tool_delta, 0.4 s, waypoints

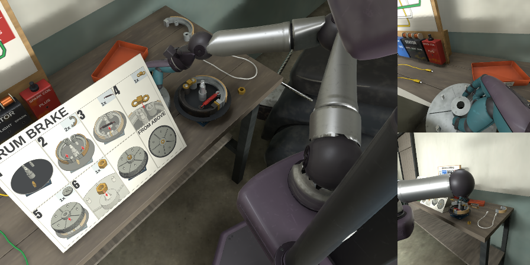R -170 784 682, -39 76 -51, -80 0 60, 29, tips 15 16 124, 14 75 125, 6 45 62, -10 43 56, -22 42 51. Base. Camera 843, 0 82 57, 100 0 0

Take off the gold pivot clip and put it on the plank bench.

R504475440497488504506t500497500i501506500m500499510r500497509l501497507 B500500500
